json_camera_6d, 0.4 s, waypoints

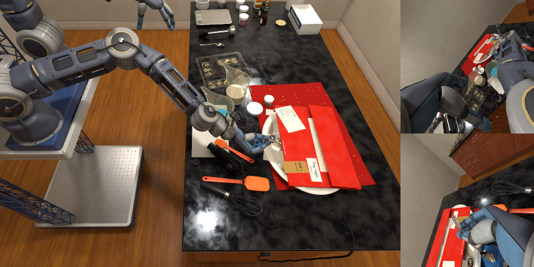R 214 24 709, 96 -16 21, 15 99 5, 0, tips 13 32 104, 20 44 105, 5 41 104, -9 36 47. L -139 -331 679, 0 55 84, -100 0 0, 81, tips 13 10 103, 18 -89 104, 3 -89 105, -11 -90 102. Camera 760, 0 -55 -84
{"right": {"position": [0.214, 0.024, 0.709], "rotation": [0.216, 0.012, -0.976, 0.153, 0.987, 0.046], "gripper": 0.000, "thumb": [0.013, 0.032, 0.104], "index": [0.020, 0.044, 0.105], "middle": [0.005, 0.041, 0.104], "ring": [-0.009, 0.036, 0.047]}, "left": {"position": [-0.139, -0.331, 0.679], "rotation": [0.006, 0.835, -0.550, -1.000, 0.004, -0.005], "gripper": 0.081, "thumb": [0.013, 0.010, 0.103], "index": [0.018, -0.089, 0.104], "middle": [0.003, -0.089, 0.105], "ring": [-0.011, -0.090, 0.102]}}

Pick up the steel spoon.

{"right": {"position": [0.213, 0.019, 0.722], "rotation": [0.147, -0.186, -0.971, 0.151, 0.975, -0.164], "gripper": 0.000, "thumb": [0.012, 0.042, 0.101], "index": [0.020, 0.042, 0.104], "middle": [0.005, 0.036, 0.101], "ring": [-0.009, 0.035, 0.047]}, "left": {"position": [-0.139, -0.331, 0.679], "rotation": [0.006, 0.835, -0.550, -1.000, 0.004, -0.004], "gripper": 0.081, "thumb": [0.013, 0.010, 0.103], "index": [0.018, -0.089, 0.104], "middle": [0.003, -0.089, 0.105], "ring": [-0.011, -0.090, 0.102]}}
